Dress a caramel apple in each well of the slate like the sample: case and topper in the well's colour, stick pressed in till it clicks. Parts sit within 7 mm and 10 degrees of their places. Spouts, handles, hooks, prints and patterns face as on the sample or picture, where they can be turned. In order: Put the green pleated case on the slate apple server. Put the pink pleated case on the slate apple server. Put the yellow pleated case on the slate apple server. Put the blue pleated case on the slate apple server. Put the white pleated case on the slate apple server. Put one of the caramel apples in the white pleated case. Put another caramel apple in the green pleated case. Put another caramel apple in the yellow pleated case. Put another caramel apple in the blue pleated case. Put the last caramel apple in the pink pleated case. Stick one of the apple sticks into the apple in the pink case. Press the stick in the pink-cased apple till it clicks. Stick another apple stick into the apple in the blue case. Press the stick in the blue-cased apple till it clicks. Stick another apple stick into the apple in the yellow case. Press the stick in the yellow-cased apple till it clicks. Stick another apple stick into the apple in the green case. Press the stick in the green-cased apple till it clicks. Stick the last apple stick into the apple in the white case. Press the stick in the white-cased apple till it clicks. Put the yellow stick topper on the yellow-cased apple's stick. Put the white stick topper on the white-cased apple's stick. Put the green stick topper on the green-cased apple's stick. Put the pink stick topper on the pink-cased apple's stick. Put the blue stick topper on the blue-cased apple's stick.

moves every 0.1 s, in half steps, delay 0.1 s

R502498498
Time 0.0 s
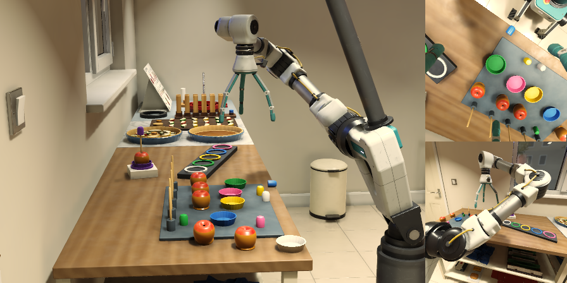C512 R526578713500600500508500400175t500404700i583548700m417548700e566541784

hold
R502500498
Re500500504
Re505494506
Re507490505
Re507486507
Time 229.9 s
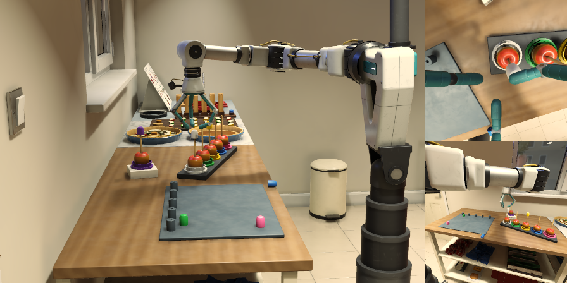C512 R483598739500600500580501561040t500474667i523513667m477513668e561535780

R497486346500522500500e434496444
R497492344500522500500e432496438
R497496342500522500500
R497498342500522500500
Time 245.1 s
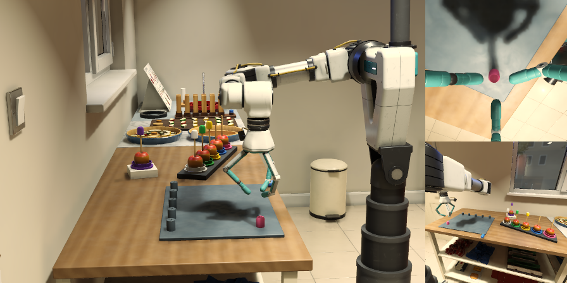C512 R530624617500600500600500499040t500474667i523513667m477513667e525551705

R507544485
hold
hold
hold
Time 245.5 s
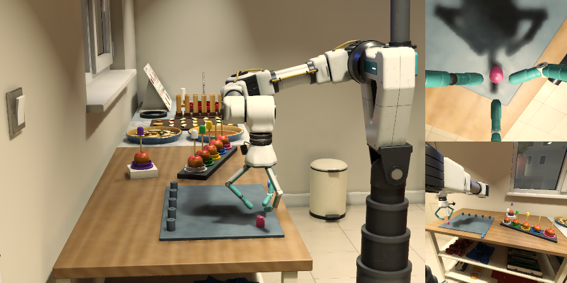C512 R531630615500600500600500499040t500474667i523513667m477513667e525554704

hold
R502512500
R500526500t500502500i498499500m502499500
R500540500t500501500i499499500m501499500
R500546500t500504498i496497498m504498498
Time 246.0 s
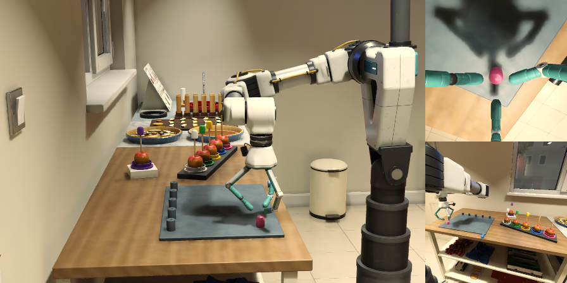C512 R531632616500600500600500499038t500475667i522513667m478513667e526556704

R502544500t500503500i497498500m503499500
R502538498t500502500i498499500m502499500
R502526498t500500501i500500501m500500501
Rt500501500i498499500m502499500
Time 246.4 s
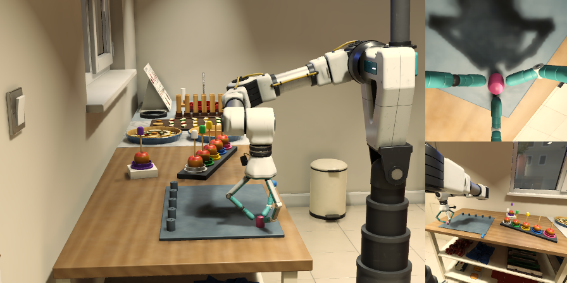C512 R531639616500600500600500499031t500478667i519511667m481511667e527559704

Rt500504498i495498498m504497498
Rt500501500i499500500m501499500
Rt500503499i497498499m503498499
Rt500503502i497498502m503499502
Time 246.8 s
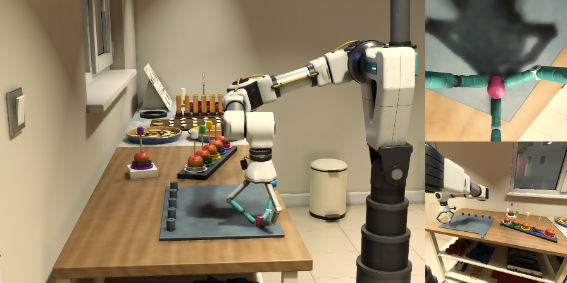C512 R531640616500600500600500499026t500480666i516510666m483509666e527560704

hold
Rt500499501i500500501m499500501
Rt500501498i498499498m502498498
Rt500503497i496498497m504497497
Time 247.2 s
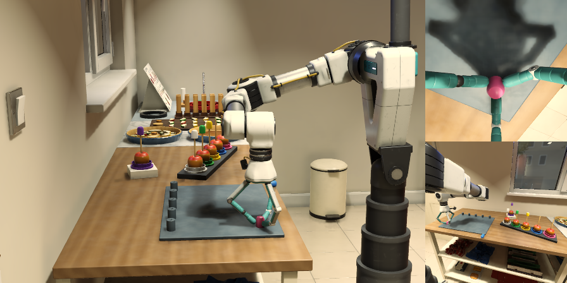C512 R531640616500600500600500499023t500481668i515508668m485509668e527560704

hold
Rt500504499i496498498m504498498
Rt500503499
Ri496497498
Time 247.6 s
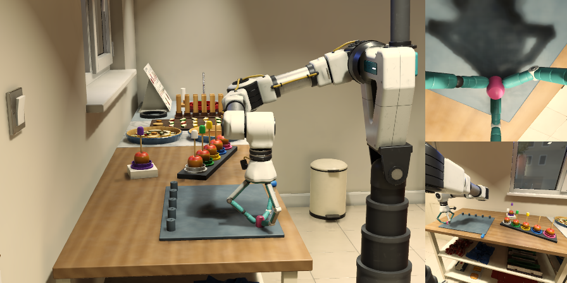C512 R531640616500600500600500499020t500483666i514508666m486508666e527560704

hold
hold
R502480500
R502458500
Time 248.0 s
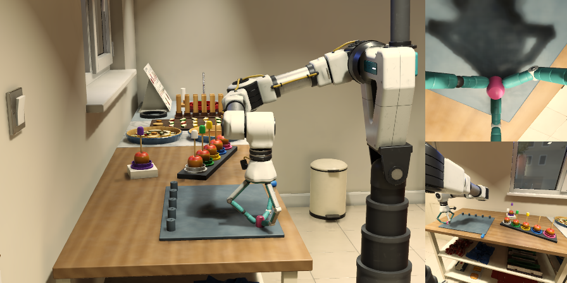C512 R531640616500600500600500499020t500483666i514508666m486508666e527559704

R501422506
R501394514
R499374532
R497368551
